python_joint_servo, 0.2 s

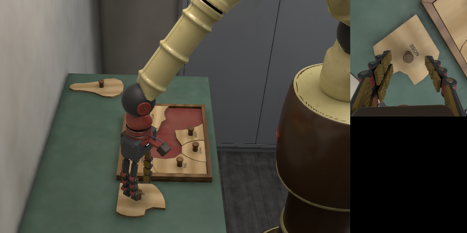R joints -29 37 30 75 0 37 56, 595 314 64, 0 0 -100, -45 -89 0, 60. Torso joints 307. Base. Camera 422 1281 1017, 7 -80 -59, -99 -11 4
arm.servo_j([-0.507, 0.638, 0.532, 1.316, 0.000, 0.649, 0.971])
arm.gripper.move(0.060)
torso.move(0.307)
base.move(0.000, 0.000, 0.000)

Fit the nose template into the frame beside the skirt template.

arm.servo_j([-0.508, 0.669, 0.541, 1.301, 0.000, 0.625, 0.973])
arm.gripper.move(0.020)
